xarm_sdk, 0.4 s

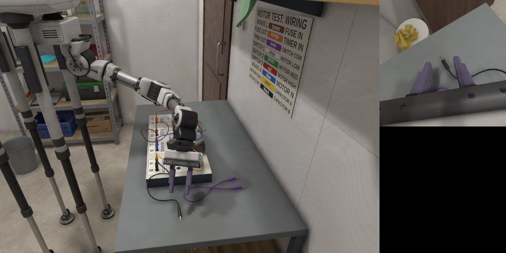R 620 -559 86, -19 -62 -76, -95 30 -2, 40. Base. Camera 595 -1120 636, 9 86 -50, 99 -11 -1
arm.set_servo_cartesian([620.5, -558.8, 86.5, -178.6, -40.6, -108.6])
arm.set_gripper_position(306)
base.move(0.0, 0.0, 0.0)

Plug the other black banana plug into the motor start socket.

arm.set_servo_cartesian([621.0, -559.5, 80.9, -180.0, -41.5, -107.4])
base.move(-0.1, -0.2, 0.0)
